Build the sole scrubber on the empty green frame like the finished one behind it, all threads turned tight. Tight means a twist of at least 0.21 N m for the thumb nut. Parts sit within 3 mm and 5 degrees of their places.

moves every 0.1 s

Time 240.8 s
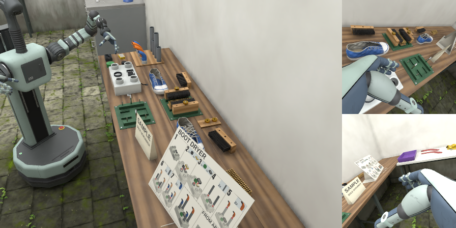C536 R309671543591540510515491402081t513490603i518589604m503590605r489590602e209683547 L404672656480542411407463504080t513510603i518411604m503411605r489410602e358677747

R499499501 L499499500
R499498500 L499498500
R499494500e500494500 L499493501e500494500
R499487501e500487500 L499487501e500488500
R499481501e500482500 L499481501e500482500
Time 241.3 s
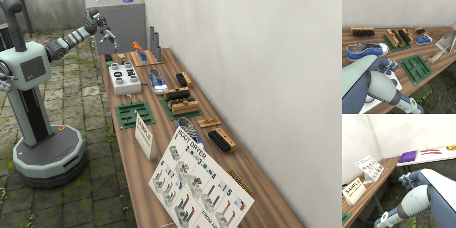C536 R309667543591540511515491402081t513490603i518589604m503590605r489590602e209680547 L404669656480542411407463504080t513510603i518411604m503411605r489410602e358674747

R499477501e501479500 L499477501e500478499
R499475500e502478500 L499475500e501477498
R499479500e501480500 L499479500e501480499
R499482500e500482500 L499482500e500481500
R499480501e500481500 L499480501e500481500
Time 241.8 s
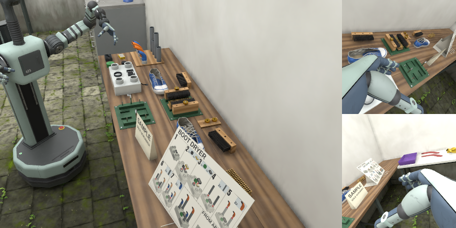C536 R309655543591540511515491402081t513490603i518589604m503590605r489590602e209669547 L404657656480542411407462504080t513510603i518411604m503411605r489410602e358663746

R499480501e500481500 L499480501e500481500
R499481501e500482500 L499482500e500482500
R499484500e500484500 L499483500e500483500
R499483500e500484499 L499483500e501483500
R499481501e500481500 L499481501e501481500
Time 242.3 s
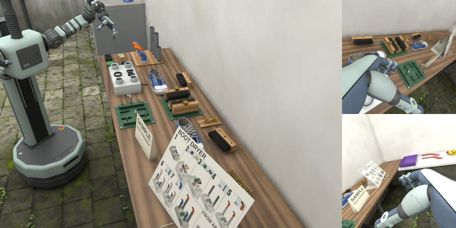C536 R309646543591540511515491402081t513490603i518589604m503590605r489590602e209659547 L404647656479542411407462504080t513510603i518411604m503411605r489410602e358653746

R499480501e500480500 L499480501e500480500
R499479501e500481500 L498479501e500480500
R499480500e500481500 L498480500e500481500
R499482500e500482500 L499482500e501482500
R499481501e500481500 L499480500e501481500
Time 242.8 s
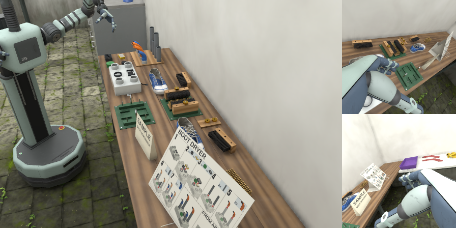C536 R309635543591540511515491402081t513490603i518589604m503590605r489590602e209649547 L404637656480542411407462504080t513510603i518411604m503411605r489410602e358642746

R499480501e500481500 L499480501e500480500
R498481501e500482500 L499481501e500482500
R498487500e499486500 L499487501e500485501
R499493500e498491500 L499493500e500491502
L499497500
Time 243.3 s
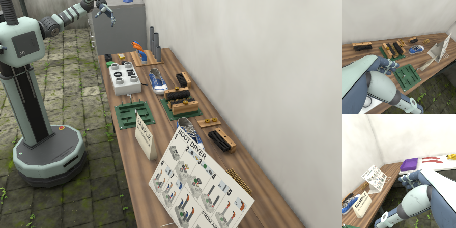C536 R309628543591540511515491402081t513490603i518589604m503590605r489590602e209641547 L404630656479542411407462504080t513510603i518411604m503411605r489410602e358634747

hold
hold
hold
hold
B500499501
B501496504
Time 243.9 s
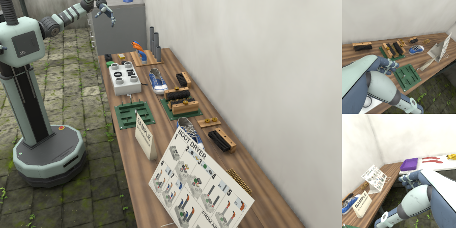C536 R310628543591540511515491402081t513490603i518589604m503590605r489590602e209640547 L404630657480542411407462504080t513510603i518411604m503411605r489410602e358634747

B502491509
B503487514
B503482518
B504478522
B505474526
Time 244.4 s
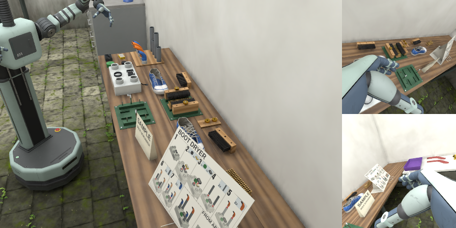C536 R313628538590540516522491403081t513490603i518589604m503590605r489590602e212640537 L400630657485542410407462498080t513510603i518411604m503411605r489410602e350634745

B507470530
B507466534
B508463538
B509459542
B511455546
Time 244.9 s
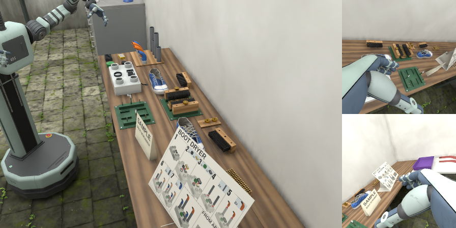C536 R322628529587540527533491406081t513490603i518589604m503590605r489590602e222640514 L393630658497541409408462486080t513510603i518411604m503411605r489410602e331634738

B511452549
B512449552
B513446555
B514443558
B514441560
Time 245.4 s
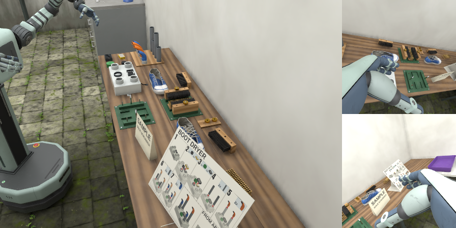C536 R338628516580540544551491415081t513490603i518589604m503590605r489590602e244640482 L382630657515542410413463468080t513510603i518411604m503411605r489410602e306634723

R499500500 B515438564
B515436566
B516435567
B517433569
B518431571
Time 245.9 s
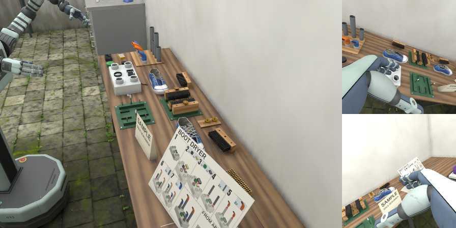C536 R363628505565540565573491432081t513490603i518589604m503590605r489590602e278640449 L367630652539542418425463446080t513510603i518411604m503411605r489410602e278634698

B517431571
B518428573
B518428573
B518428574
B518429574
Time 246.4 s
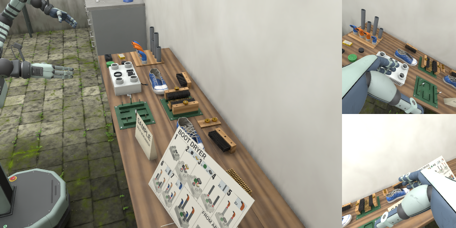C536 R391629501545540580589491455081t513490603i518589604m503590605r489590602e324640424 L354630643560542432443463427080t513510603i518411604m503411605r489410602e256634663

B519428574
B519427574
B518429572
B517430572
B518430573
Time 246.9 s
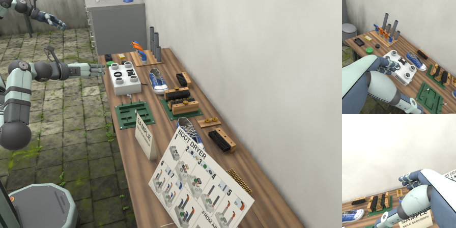C536 R416629504524540589597491478081t513490603i518589604m503590605r489590602e376640412 L345630633575542448463463415080t513510603i518411604m503411605r489410602e245634624

B517432570
B517433568
B516435567
B516437565
B515440562
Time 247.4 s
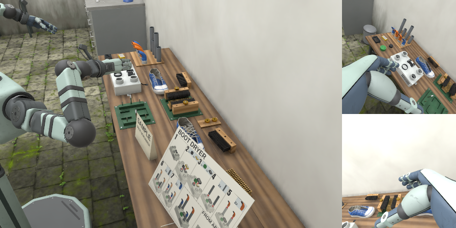C536 R440629514500540592600491504081t513490603i518589604m503590605r489590602e425640414 L339630620586542469485463408080t513510603i518411604m503411605r489410602e244634586

B514442559
B513444557
B512447554
B511451550
B511454548
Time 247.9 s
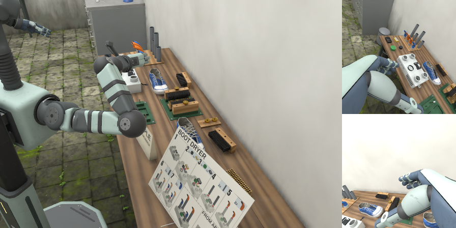C536 R458629526481540590597491524081t513490603i518589604m503590605r489590602e463640425 L337630609590542488505463407080t513510603i518411604m503411605r489410602e251634556

B510457545
B509461540
B507464536
B506468532
B506472529
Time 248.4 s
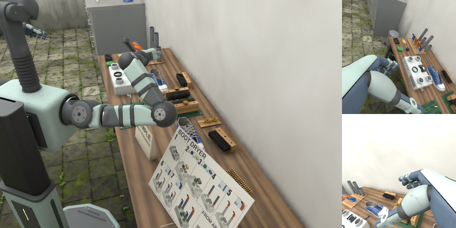C536 R469629537467540586591491539081t513490603i518589604m503590605r489590602e489640438 L336630600591542502520463409080t513510603i518411604m503411605r489410602e259634535

B505476524
B504480520
B503485516
B502489512
B501493507
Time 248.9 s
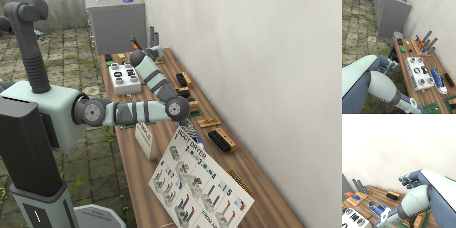C536 R473629542462540583589491545081t513490603i518589604m503590605r489590602e500640445 L336630597591542508525463411080t513510603i518411604m503411605r489410602e264634526

hold
hold
hold
hold
hold
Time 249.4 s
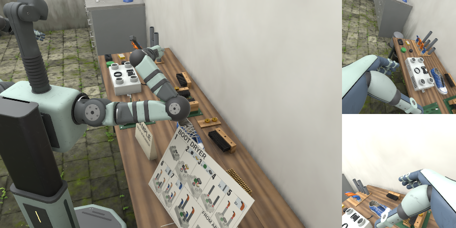C536 R473628543462540583589491545081t513490603i518589604m503590605r489590602e501640446 L336630597591542508525462411080t513510603i518411604m503411605r489410602e264634525

hold
hold
R499500500
R497502502499498502500
R496506506497497504500
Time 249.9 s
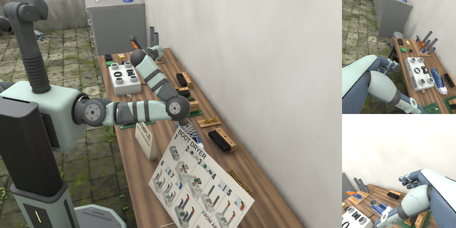C536 R472629544459540582588493547081t513490603i518589604m503590605r489590602e501640446 L336630597591542508525462411080t513510603i518411604m503411605r489410602e264634525

R494509509495495505500
R493512513494494507500
R491515516494493509500
R491518518493492510500e500496504
R492519519492491511500e500495505
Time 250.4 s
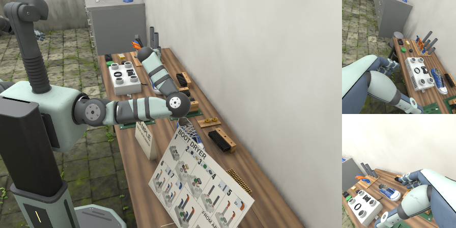C536 R468638552443542571581513558081t513490603i518589604m503590605r489590602e501639449 L336630597591542508525462411080t513510603i518411604m503411605r489410602e264634525

R493520520493491512500e500496507
R496525522493491513500e500497509
R500526522493492514500e500497509
R505528522493493514500e500496510
R511530520495494512500e500497509
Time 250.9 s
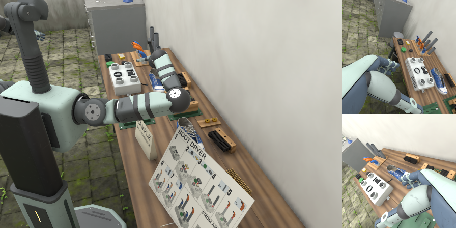C536 R467651564424533555564539566081t513490603i518589604m503590605r489590602e501637454 L336630597591542508525462411080t513510603i518411604m503411605r489410602e264634525

R517533518497495511500e500498508
R523535515498496510500e499496509
R529536510498497507500e499496510
R535538505499498504500e499496510
R540540498500498501500e499497509
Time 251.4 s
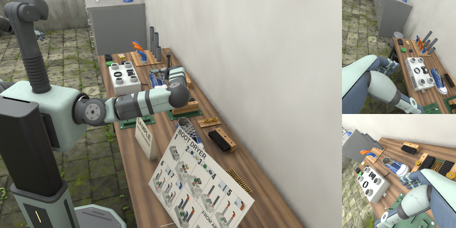C536 R480669570416524549554550568081t513490603i518589604m503590605r489590602e501635458 L336630597591542508525463411080t513510603i518411604m503411605r489410602e264634525

R542537491501498498500e499497508
R544536484501498496500e499497507
R544533478500497493500e499496507
R543530472500496491500e499496507
R540525468500494489500e498496506
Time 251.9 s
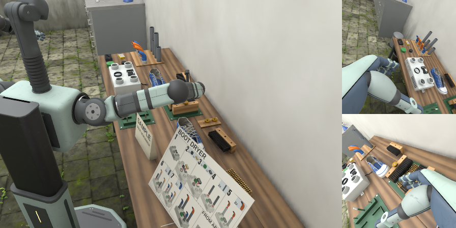C536 R506689559417533544555543572081t513490603i518589604m503590605r489590602e500633461 L336630597591542508525463411080t513510603i518411604m503411605r489410602e264634525

R536520464498493488500e499497504
R533516462497492488500e499497504
R529512462497492488500e499496505
R524509463497491488500e500497505
R520506466496491489500e499497504
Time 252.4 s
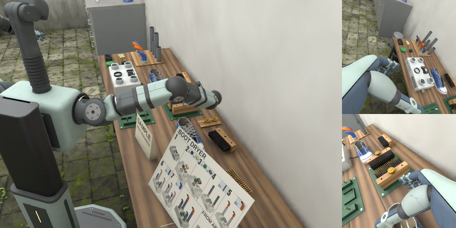C536 R522698539421554529552535578081t513490603i518589604m503590605r489590602e500631463 L336630597591542508525463411080t513510603i518411604m503411605r489410602e264634525

R517504468496492491500e499498503
R514502472496493492500e500499503
R510500478496494494500e500499502
R507500483497495495500e500500502
R504499488498496497500
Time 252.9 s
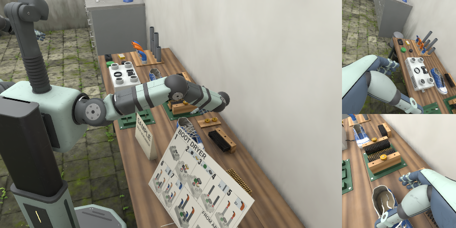C536 R528699526426565516547534581081t513490603i518589604m503590605r489590602e499630464 L336630597591542508525463411080t513510603i518411604m503411605r489410602e264634525

R501499494
hold
R499499499
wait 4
R498499499
hold
hold
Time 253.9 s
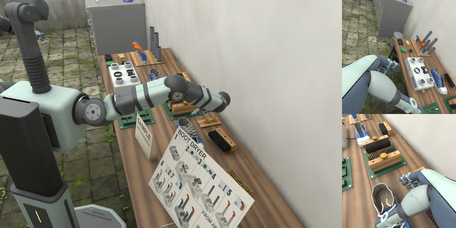C536 R528699525426565515547535581081t513490603i518589604m503590605r489590602e499630464 L336630597591542508525463411080t513510603i518411604m503411605r489410602e264634525

hold
R505502487498500497500
R511505476496501495500
R513506471493501492500
R514506469489502489500
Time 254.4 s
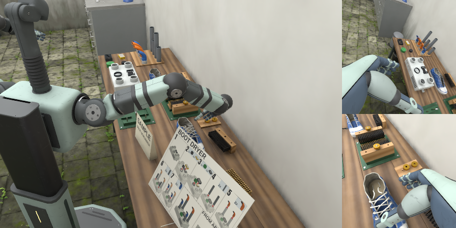C536 R533702515432573510551537578081t513490603i518589604m503590605r489590602e498627463 L336630596591542508525463411080t513510603i518411604m503411605r489410602e264634525

R515506467487503487500
R515507468488503487500
R514507468488502487500
R515507467488503487500
R515507468488503486500
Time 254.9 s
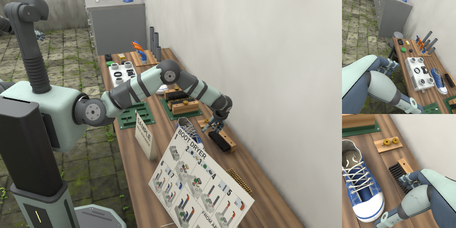C536 R541707497451587495565540565081t513490603i518589604m503590605r489590602e493618471 L336630597591542508525463411080t513510603i518411604m503411605r489410602e264634525

R514507468488503486500
R514508467489503486500
R514508468489503486500
R515508468489504485500
R515508468490504485500
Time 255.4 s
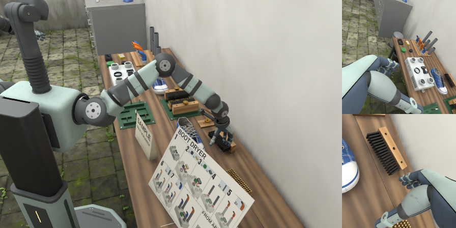C536 R550712480474594478578534552081t513490603i518589604m503590605r489590602e490616480 L336630597591542508525463411080t513510603i518411604m503411605r489410602e264634525

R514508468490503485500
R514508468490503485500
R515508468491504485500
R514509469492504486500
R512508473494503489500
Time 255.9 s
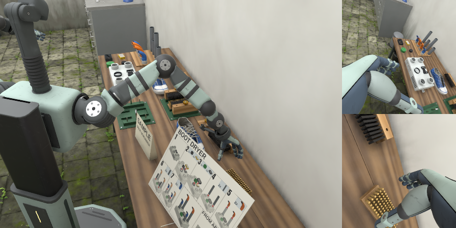C536 R558717462497593462589520542081t513490603i518589604m503590605r489590602e490620486 L336630597591542508525463411080t513510603i518411604m503411605r489410602e264634525

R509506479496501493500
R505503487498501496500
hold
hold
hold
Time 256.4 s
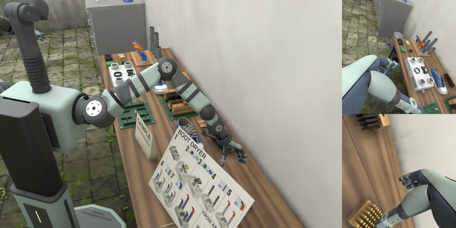C536 R560718458501592460590516540081t513490603i518589604m503590605r489590602e491623486 L336630597591542508525463411080t513510603i518411604m503411605r489410602e264634525

hold
R498506487499499500500t500503501i500497501m500497500r500497500
R497513475t500505501m500498500r500496500
R497519471500499501500t500518504i500490503m500494501
R498521474t500501500i500498500m500498500
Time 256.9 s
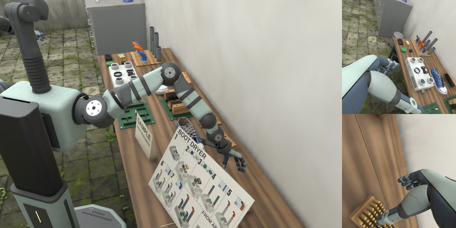C536 R559724449501591459589518541073t513499606i518583606m503586606r490586602e494626482 L336630597591542508525463411080t513510603i518411604m503411605r489410602e264634525

R498523479500499500500
R499522486
R500520490
R500517491500500500500
R499510494
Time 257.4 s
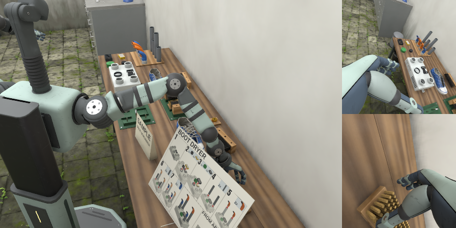C536 R559734443501591459589518542081t510490603i518581607m503586605r490586602e499634475 L336630597591542508525462411080t513510603i518411604m503411605r489410602e264634525

Rt502503501
hold
Rt504506502
Rt505507503
R500501499t506508503
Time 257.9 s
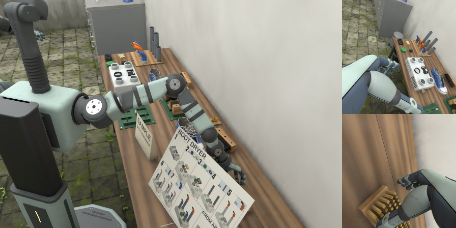C536 R559734443501591458589519542081t510490603i518581607m503586605r490586602e499634475 L336630597591542508525462411080t513510603i518411604m503411605r489410602e264634525

R499490504t506509503
R499478509t506508503
R499467513t503504501
R498464513t499498499
R497471501t497496499
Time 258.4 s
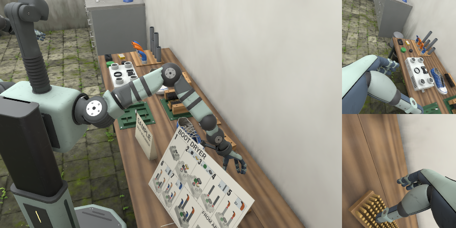C536 R559721448501591459589518542074t515497605i518582606m503586605r490586602e495626480 L336630597591542508525463411080t513510603i518411604m503411605r489410602e265634525

R496482486
R497491478
R498497479
R498500487
R499500495500501500500
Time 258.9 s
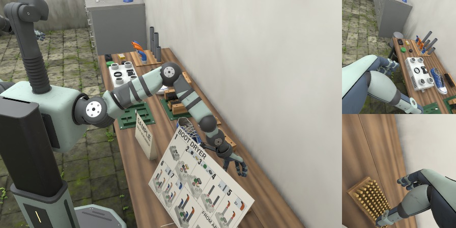C536 R557718439501591459589518542078t513494605i518582606m503586605r490586602e495624477 L336630596591542508525463411080t513510603i518411604m503411605r489410602e264634525

hold
hold
R498508503498505500500
R498518505497509501500
R498523503496510501500
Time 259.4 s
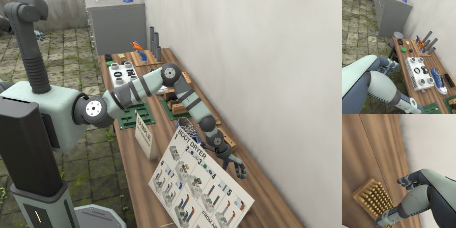C536 R557722441497590457592519535078t513494605i518582606m503586605r490586602e495626479 L336630596591542508525463411080t513510603i518411604m503411605r489410602e264634525

R498523498497508500500
R498522494
R498520490500501500500
R498518489
R499514492
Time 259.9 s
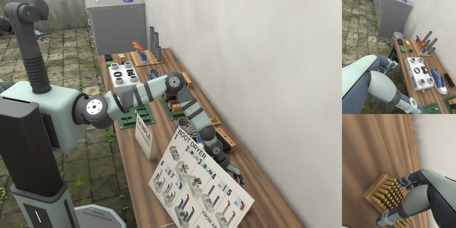C536 R556734437493589455594521527078t513494605i518582606m503586605r490586602e498633478 L336630596591542508525463411080t513510603i518411604m503411605r489410602e264634525

R499507496
R499502498
hold
hold
Rt500501500i500504499m500498500r500499500
Rt500504500i500500499m500495500r500495500
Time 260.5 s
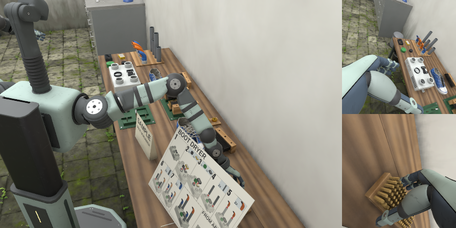C536 R556735437494589455594521527078t513494605i518583606m503585605r490586602e499635477 L336630597591542508525463411080t513510603i518411604m503411605r489410602e264634525

Rt500504500i500500499
Rt500504500i500498499m500495500r500495500
Rt500504500i500497500m500495500r500495500
Rt500504500i500495500m500495500r500495500
Rt500504500i500495500m500495500r500495500
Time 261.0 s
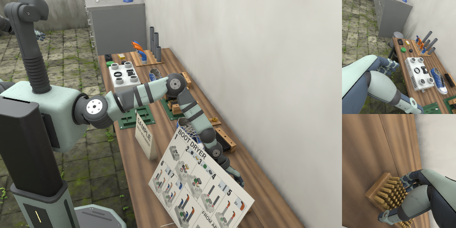C536 R556735437494589455594521527065t513501605i518579606m503577605r490578602e499635477 L336630597591542508525463411080t513510603i518411604m503411605r489410602e264634525

Rt500503500i500496500m500495500r500495500
Rt500503500i500496500m500495500r500495500
Rt500503500i500495500m500495500r500495500
Rt500503500m500495500r500495500
Rt500503500i500495500m500495500r500495500
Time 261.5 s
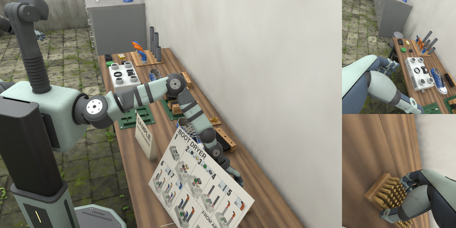C536 R556735437494589455594521527055t513505605i517573605m504570605r490570602e499635477 L336630597591542508525463411080t513510603i518411604m503411605r489410602e264634525

Rt500499500i500499500m500499500r500496500
Rt500513499i500494500m500497499
Rt501527497i500487499m500494499r500497500
Rt502536493i500482498m500491498r500496499
R499497500i500482498m500491498r500495499
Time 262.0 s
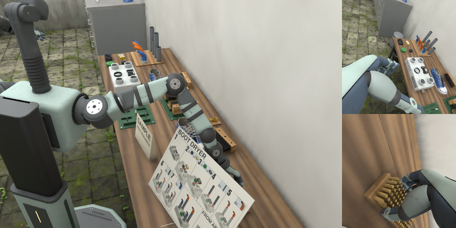C536 R556735437494589455594520527050t513508605i517571605m503569605r490569602e499635477 L336630597591542508525463411080t513510603i518411604m503411605r489410602e264634525

R499487500t502535491i500480497m500487497
R499474501m500485497
R496459506r501494499
R492448512500499500500t500533491i500481496
R488448520500498500500
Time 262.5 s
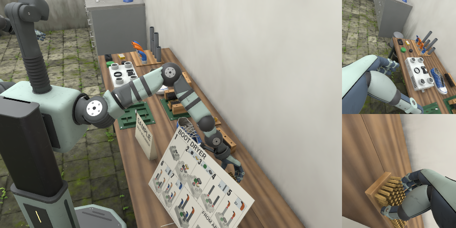C536 R554719440494589455594521528046t515510605i517568605m503568605r490568602e493624482 L336630596590542508525463411080t513510603i518411604m503411605r489410602e264634525

R484454528501497500500
R480464535501495501500
R476472541502494501500
R474482545502493501500
R473489547502491501500
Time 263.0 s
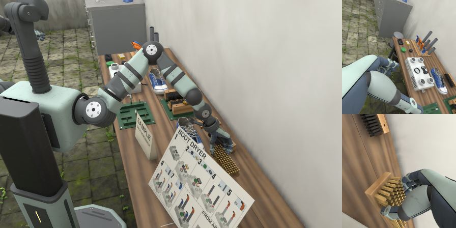C536 R544701460497590457590520537046t514510605i518568605m503568605r490568602e477609495 L336630597591542508525463411080t513510603i518411604m503411605r489410602e264634525

R473494548502490501500
R473497548503489501500t499534491
R472499548503487501500
R472500548503486501500
R471500548503485501500
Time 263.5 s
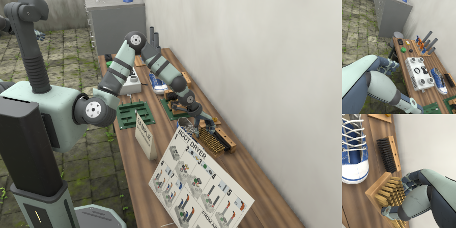C536 R530700487505592462579519558046t514510605i518568605m503568606r490568602e461605505 L336630597591542508525463411080t513510603i518411604m503411605r489410602e264634525

R471500547503484500500
R469500546502483500500
R466500544502482500500
R464499543502482500500e468500511
R464499541501482500500
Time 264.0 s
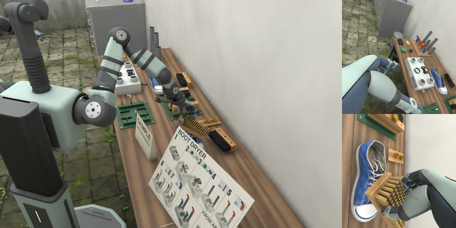C536 R513700512517593469557516580046t514510605i518568605m503568606r490568602e444603512 L336630597591542508525462411080t513510603i518411604m503411605r489410602e264634525

R462500539501482499500t498534491
R461500538501483499500e472495498
R459500537500482499500e478488490
R457500535499482498500e482485486
R456500533499483498500e484487486
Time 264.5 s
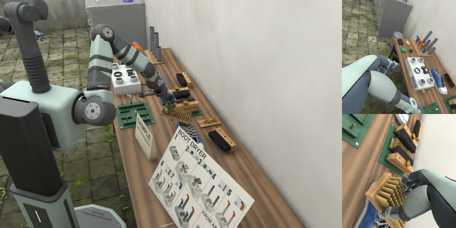C536 R494700532527593475531516594046t512509605i518568605m503568606r490568602e430599510 L336630597591542508525462411080t513510603i518411604m503411605r489410602e264634525

R455499532499485498500e487489487
R454499531499486498500e489491489
R453500531499487498500e492493491
R454501530499488498500e496497494
R454500531499489499500t501534491m501486496r500494500e499499498
